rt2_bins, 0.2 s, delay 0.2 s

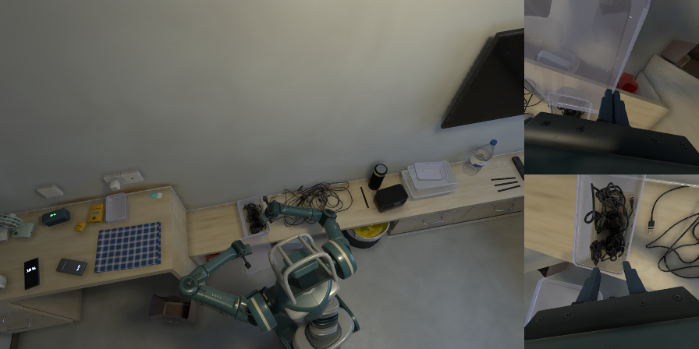R 493 -68 160, 24 19 -95, 10 -98 -17, 40. L 375 146 192, 14 -4 -99, 24 97 0, 1. Base. Camera -224 236 1998, 46 -21 -86, -51 -86 -7

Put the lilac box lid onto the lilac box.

0 110 120 135 133 100 171 162 128 128 128 128 128 128 254 128 128 128
